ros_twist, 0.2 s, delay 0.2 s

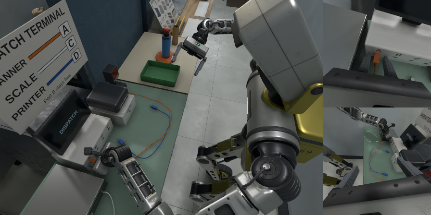R 362 -211 266, 22 84 -49, 91 0 42, 110. L 628 239 55, 70 1 -71, 1 -100 0, 34. Base. Camera 279 437 778, 18 -60 -78, -96 -29 0

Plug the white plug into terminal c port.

right_twist: {linear: {x: 0.000, y: 0.000, z: 0.000}, angular: {x: 0.00, y: 0.00, z: 0.00}}
right_gripper: {position: 0.110}
left_twist: {linear: {x: -0.129, y: 0.008, z: 0.052}, angular: {x: 0.01, y: -0.05, z: -0.01}}
left_gripper: {position: 0.043}
cmd_vel: {linear: {x: 0.000, y: 0.000}, angular: {z: 0.00}}
